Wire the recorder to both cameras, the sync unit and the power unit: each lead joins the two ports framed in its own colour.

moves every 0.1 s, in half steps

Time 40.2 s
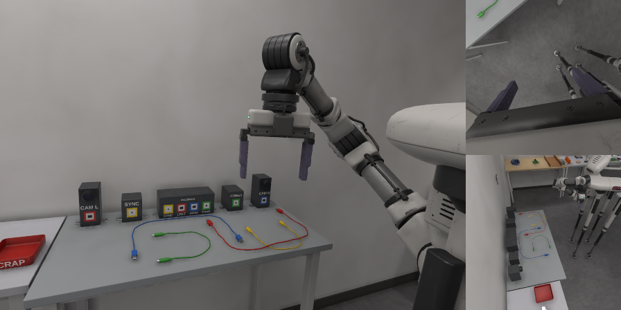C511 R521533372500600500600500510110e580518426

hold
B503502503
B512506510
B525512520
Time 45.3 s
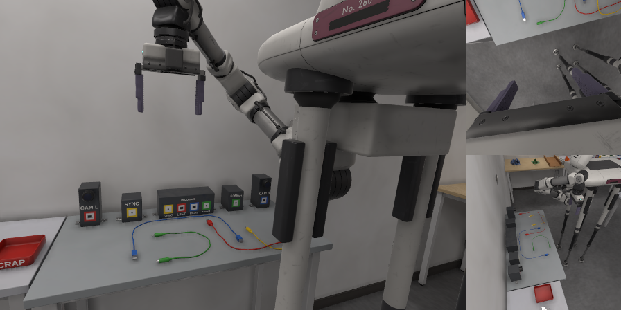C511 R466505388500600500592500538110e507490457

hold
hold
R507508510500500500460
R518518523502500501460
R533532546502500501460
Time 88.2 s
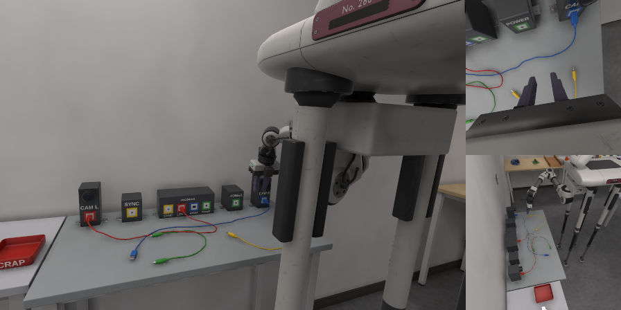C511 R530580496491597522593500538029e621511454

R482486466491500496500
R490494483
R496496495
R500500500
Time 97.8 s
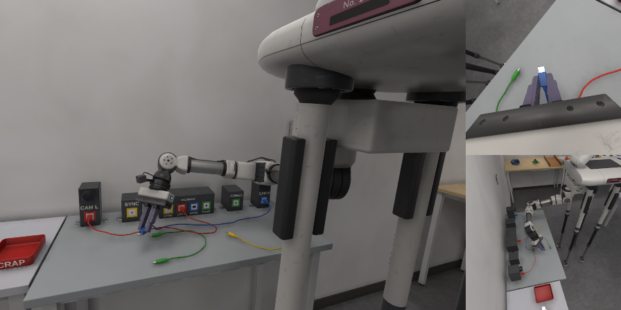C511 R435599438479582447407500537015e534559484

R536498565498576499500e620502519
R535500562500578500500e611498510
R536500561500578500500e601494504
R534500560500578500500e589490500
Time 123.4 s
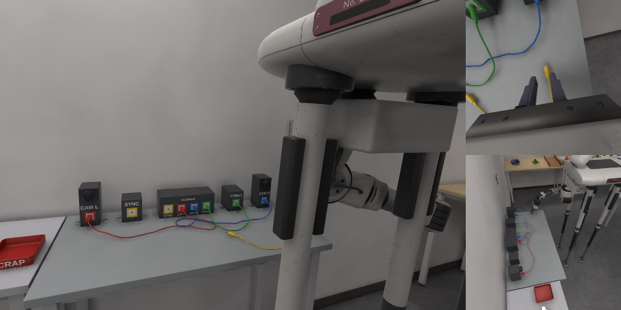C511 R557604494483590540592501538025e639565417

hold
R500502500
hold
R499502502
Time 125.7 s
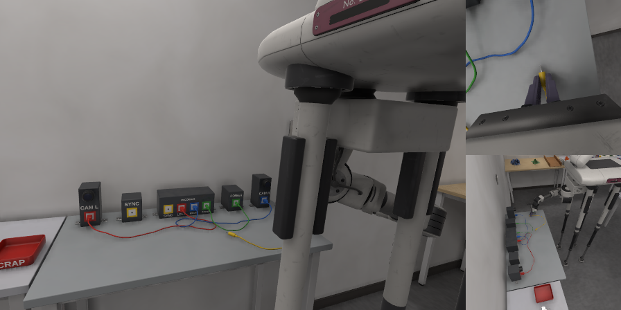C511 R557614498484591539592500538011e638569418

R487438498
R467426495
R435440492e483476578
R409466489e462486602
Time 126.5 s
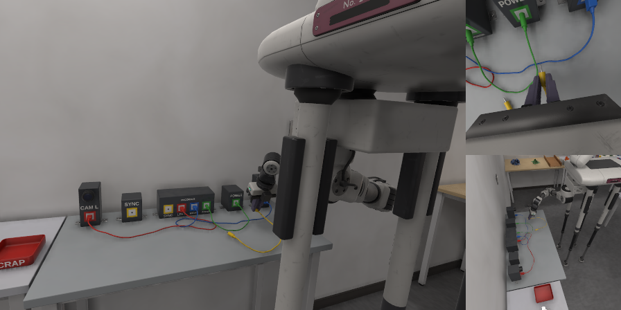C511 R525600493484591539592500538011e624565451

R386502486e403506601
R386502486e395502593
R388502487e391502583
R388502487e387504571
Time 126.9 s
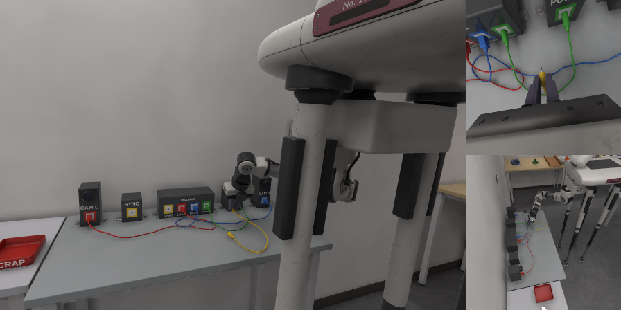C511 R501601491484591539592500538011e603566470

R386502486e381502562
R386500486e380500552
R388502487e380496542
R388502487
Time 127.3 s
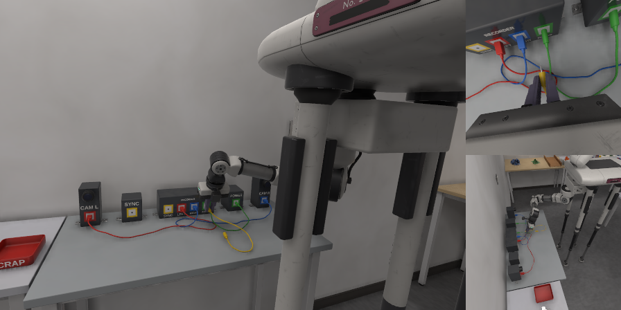C511 R478601488484591539593500538011e578566481

R388502487
R386502486e382494514
R389510490e389492507
R394516496e396494500
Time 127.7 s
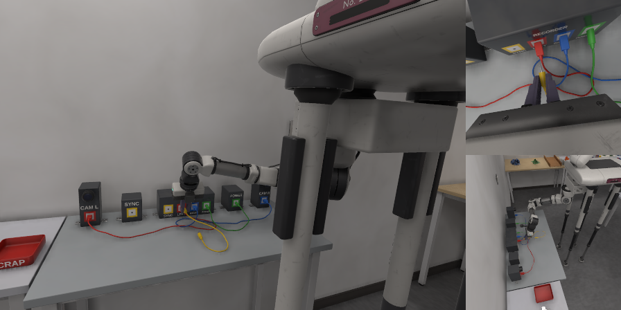C511 R455602485484591539593500538011e554565485

R415528505500500500500e420502494
R437532515e447504493
R462526520502500501500
R479512520
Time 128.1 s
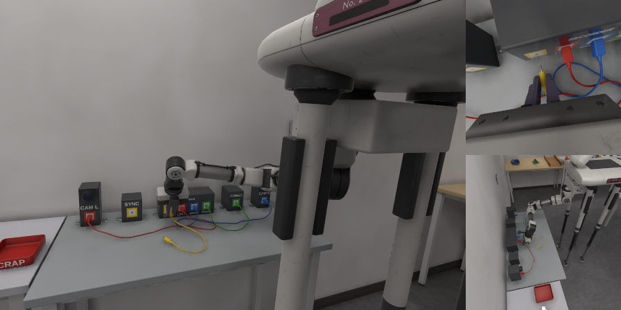C511 R443608488484591539593500538011e541565484

hold
R499500504
hold
hold
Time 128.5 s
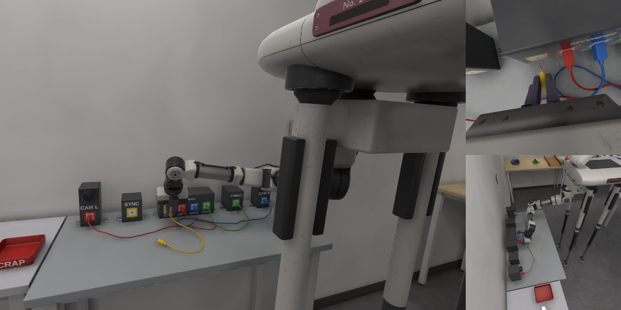C511 R443608489484590539593500538011e541565484

R496498507498500499500
R492496512
hold
R498498503
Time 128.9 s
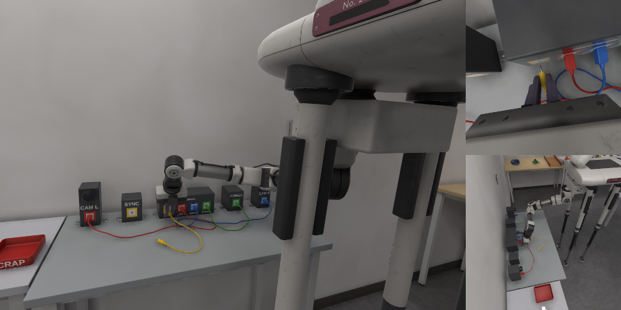C511 R442607490484591539593500538011e540565484

R498498506
R496498509
R495500514
R494500515
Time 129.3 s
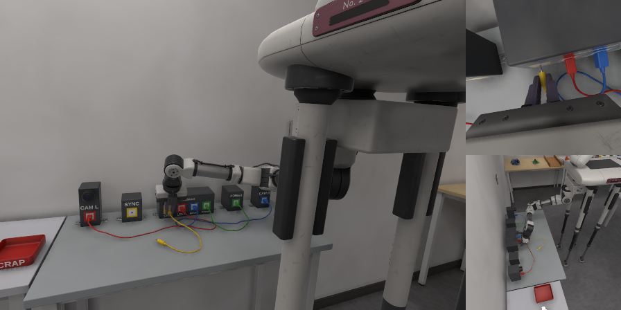C511 R441607492484591539593500538011e539565484

R492500519
R491500520
R489500527
R488500528
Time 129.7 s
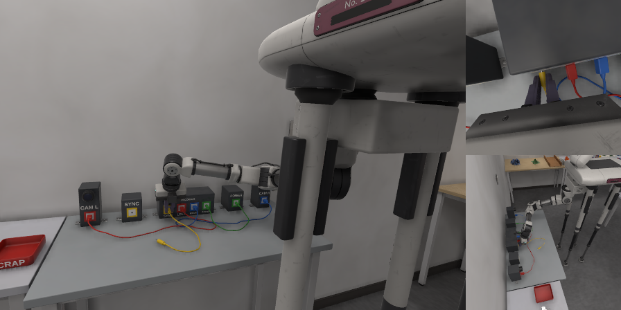C511 R440607495485592538593499538011e538564483

R489502527
R492502519
R495502511
R497502505e506496502
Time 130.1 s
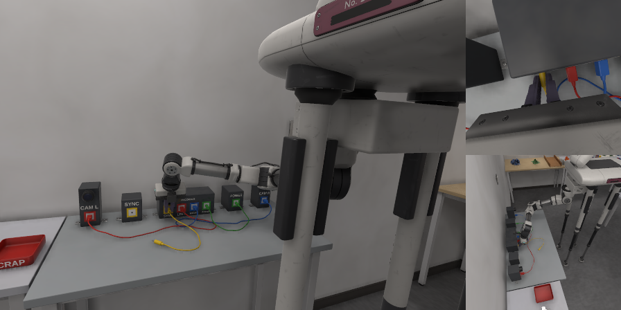C511 R440607495486592538593499538011e538564483

R500502500502500504500e506496502
R501502498
R501502498
hold
hold
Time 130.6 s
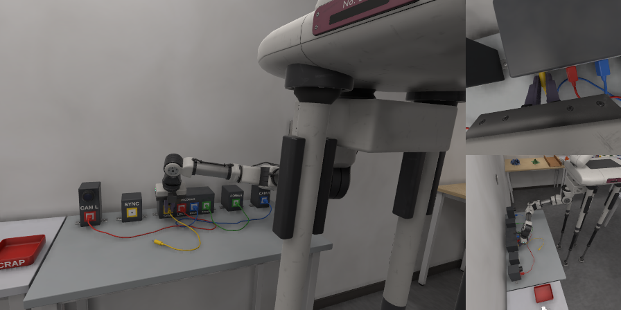C511 R440607495484591538593500538011e539564484

R501502498500500500515
hold
hold
hold
hold
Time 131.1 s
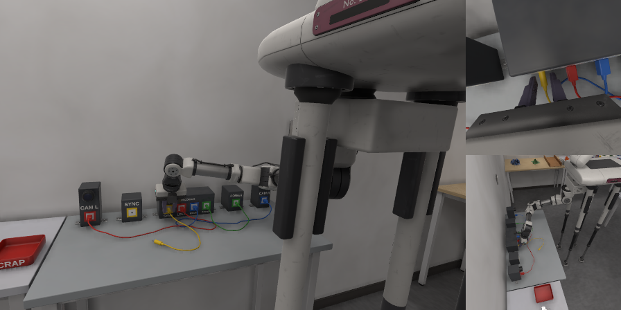C511 R440607495484591538593500538026e539564484

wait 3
R503488492
R505474482
R510460463503492499500
R513456446504484501500
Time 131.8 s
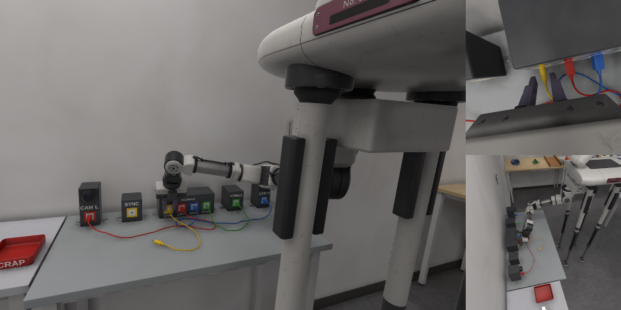C511 R441603491483591539592500539026e539563484

R513464424505470503500e522488507
R511476409507460504500e524494507
R512490397510450507500e527500504
R511498394510446510500e530508501
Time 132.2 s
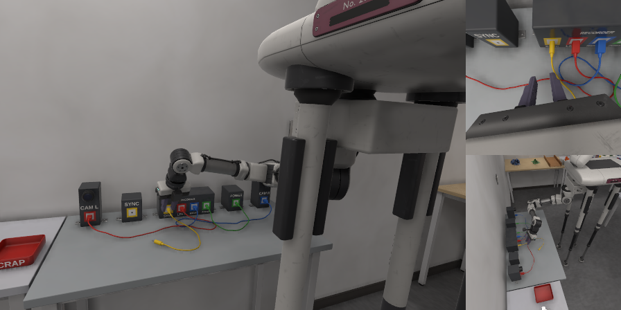C511 R444597474470588538579500562026e544561485

R511506394508446510500e530512499
R510512400508450510500e526514498
R508518414506458509500
R508524428503468507500
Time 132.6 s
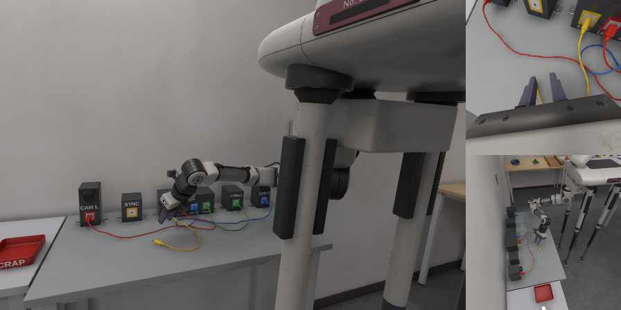C511 R446599453453583529552500585026e549564485

R507522447501480503500
R505518465502490501500
R502512482500496500500
hold
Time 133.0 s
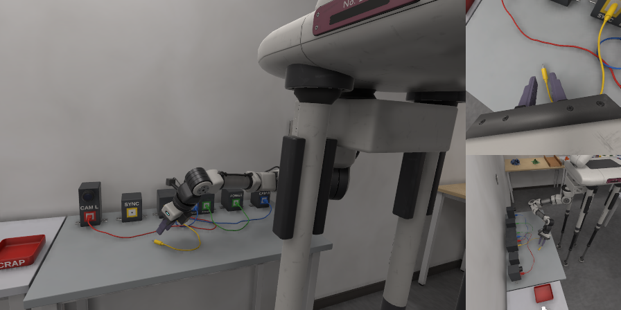C511 R447603445449582525544500590026e550567484

hold
hold
hold
R495510504
R489524505
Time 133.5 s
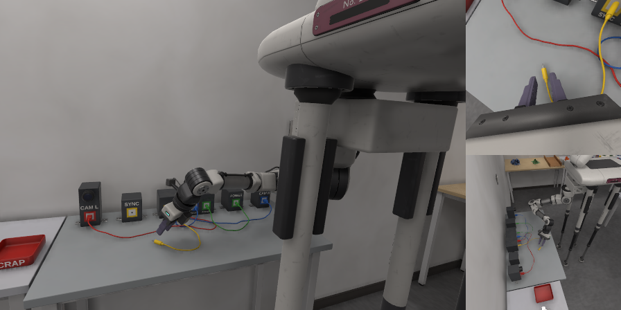C511 R447604446449582525544500590026e550567484

R486542507e498512496
R483550508e496514495
R486544507
R491532503
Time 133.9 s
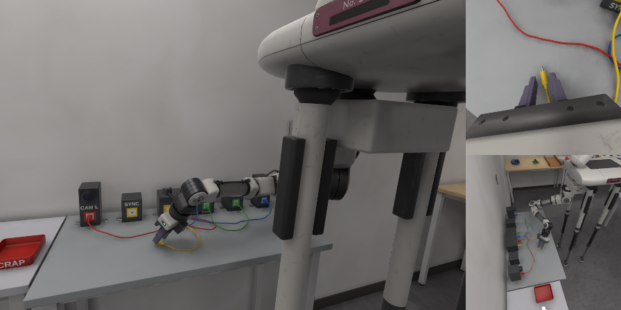C511 R443613447449582525544500590026e549570483

R496516502
R499506502
hold
R500500500500498500474
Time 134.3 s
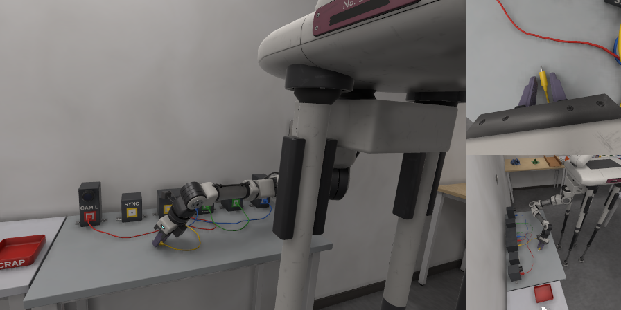C511 R443615447449582525544500590026e549572482

hold
hold
hold
hold
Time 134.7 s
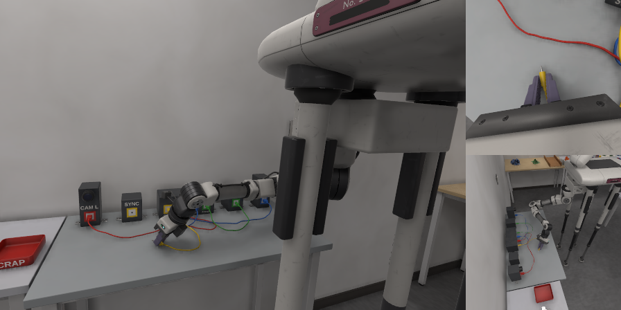C511 R443615447449582524543500590012e549571482

hold
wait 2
R500484500500502500500
R499466502500504500500
R493444507500512500500
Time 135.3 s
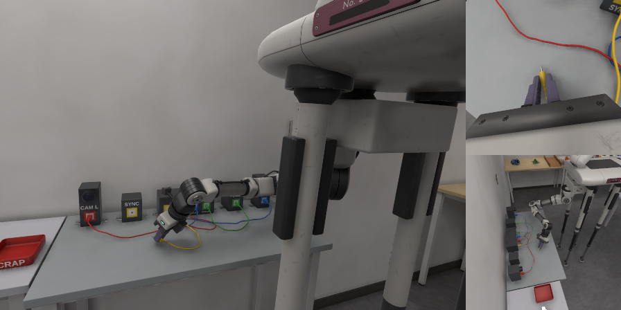C511 R443610448449582525545500589011e549570483

R483436518500522500500e458472505
R460442541500536500500e435472499
R438460562500546500500e416476492
R423482574500554500500
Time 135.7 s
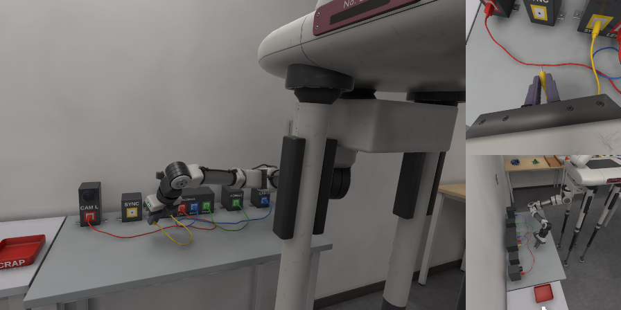C511 R433600457458582538567501574011e537566483

R419496576502556501500
R422508573503554499500e409494470
R423516566503548499500e413488468
R432526550502536501500
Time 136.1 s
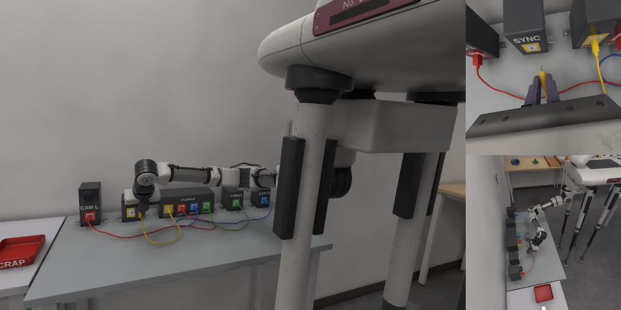C511 R417601471474582551589500545011e518564477

R442534536502524501500
R460528526500512500500
R475516522
R490506515
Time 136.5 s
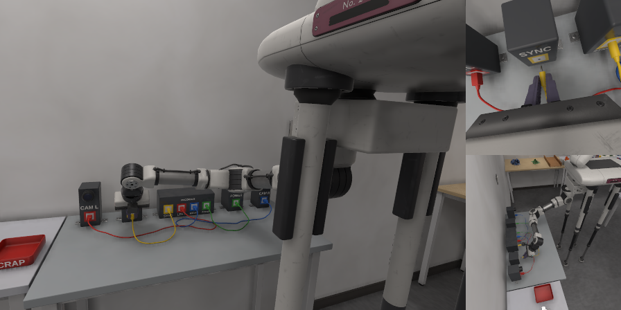C511 R410606476479582552592500538011e510564472

hold
R500500500502500501500
R500500500
hold
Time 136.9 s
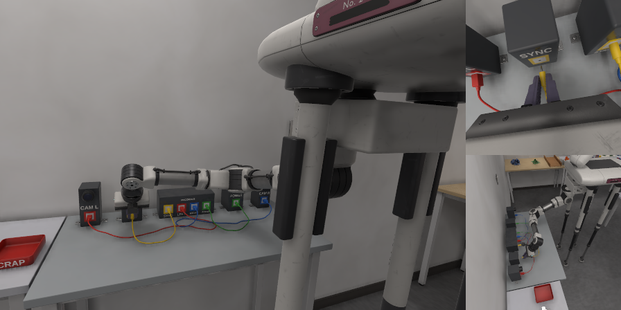C511 R410606476478582553592500538011e510564472

hold
hold
R498500503
R496500507
R495500511
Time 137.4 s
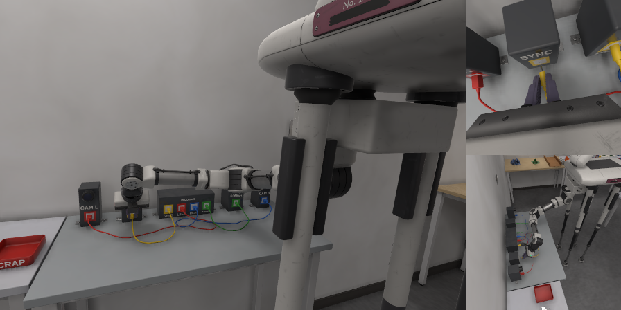C511 R409606477478582553592500538011e509564472

R495500511
R495500514
R493500514
R492500519
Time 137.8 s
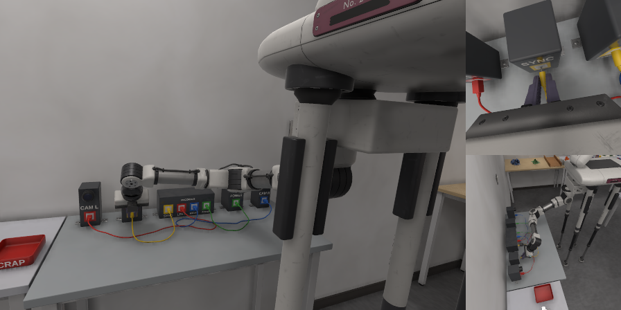C511 R408606480478582553592500538011e509564472

R491500523e499492502
R490500525500500500500e496488502
R489500527
R489502527
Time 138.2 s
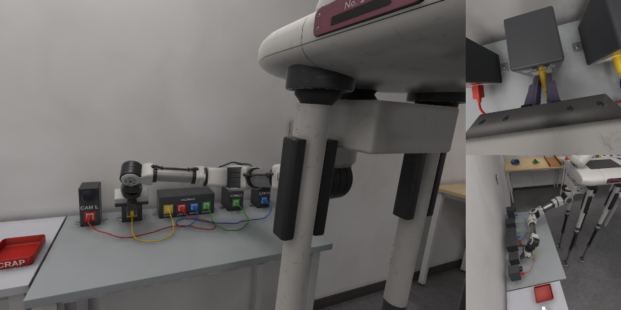C511 R407606482480583551592499538011e508562472

hold
R495502511
R498502506
R499500502
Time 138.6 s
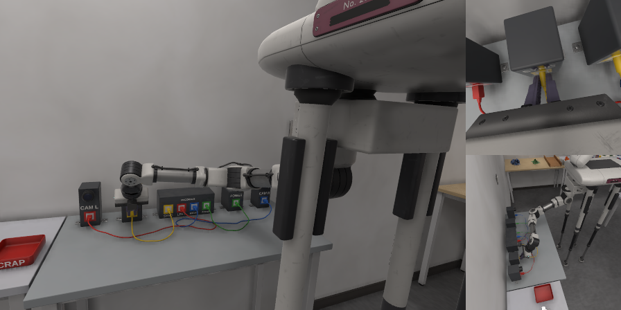C511 R407606482479583552592500538011e508563472

R501500498
hold
hold
R501500498500500500514
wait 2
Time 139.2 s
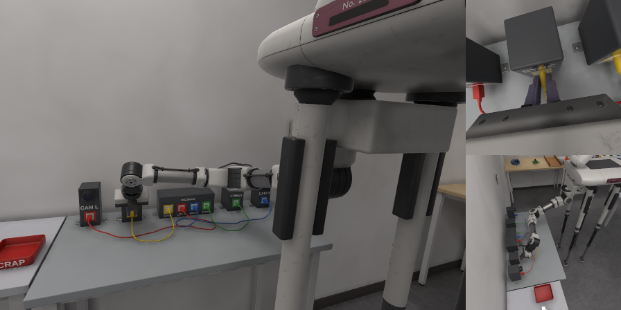C511 R407606482478582552592500538011e509563472

hold
hold
hold
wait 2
R503488495
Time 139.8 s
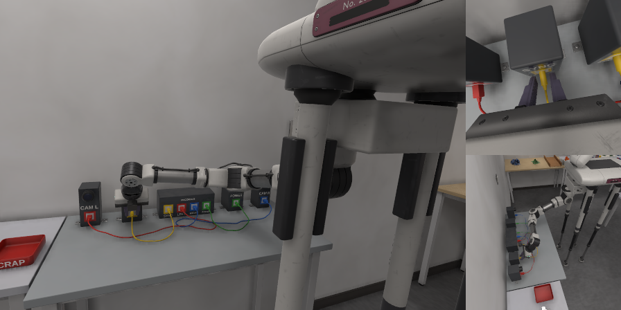C511 R408606482478582552592500538025e509563472

R509470487500500500535
R524448475
R540432469e521476519
R560426468e535476526
